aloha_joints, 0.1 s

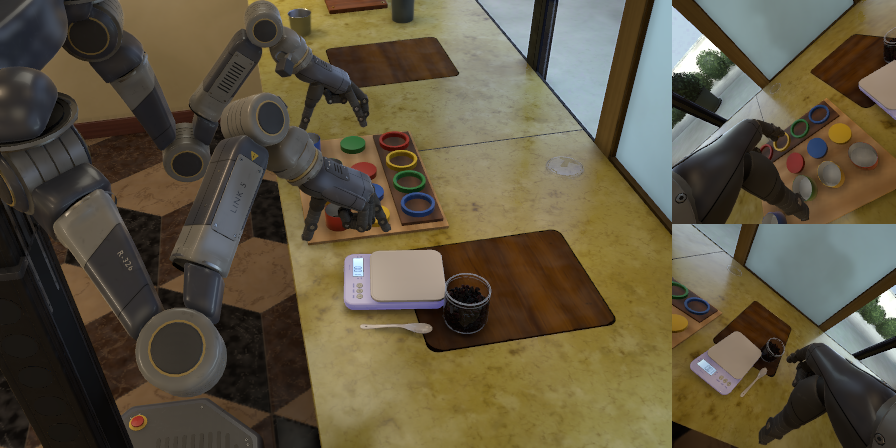R joints 49 64 -70 119 42 -98 51, 465 -171 224, 0 0 -100, 100 0 0, 72, tips 15 -12 123, 15 106 124, 6 43 74, -10 40 66, -21 39 60. L joints 5 25 0 114 3 -103 -3, 486 217 177, 0 0 -100, -100 0 0, 96, tips 15 12 123, 23 -106 124, 6 -106 125, -10 -40 66, -21 -39 60. Torso joints 703. Base. Camera 386 -961 887, 6 77 -63, 99 -12 -5
[0.083, 0.443, 0.003, 1.993, 0.052, -1.791, -0.058, 1.00, 0.015, 0.012, 0.123, 0.023, -0.106, 0.124, 0.006, -0.106, 0.125, -0.010, -0.040, 0.066, -0.021, -0.039, 0.060, 0.847, 1.115, -1.226, 2.081, 0.732, -1.707, 0.899, 0.75, 0.015, -0.012, 0.123, 0.015, 0.106, 0.124, 0.006, 0.043, 0.074, -0.010, 0.040, 0.066, -0.021, 0.039, 0.060, 0.703, 0.000, 0.000, 0.000]

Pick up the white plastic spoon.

[0.085, 0.441, 0.005, 1.997, 0.054, -1.792, -0.060, 1.00, 0.015, 0.012, 0.123, 0.023, -0.106, 0.124, 0.006, -0.106, 0.125, -0.010, -0.040, 0.066, -0.021, -0.039, 0.060, 0.845, 1.116, -1.226, 2.085, 0.731, -1.710, 0.902, 0.74, 0.015, -0.012, 0.123, 0.016, 0.106, 0.124, 0.006, 0.043, 0.074, -0.010, 0.040, 0.066, -0.021, 0.039, 0.060, 0.703, 0.016, -0.023, 0.015]
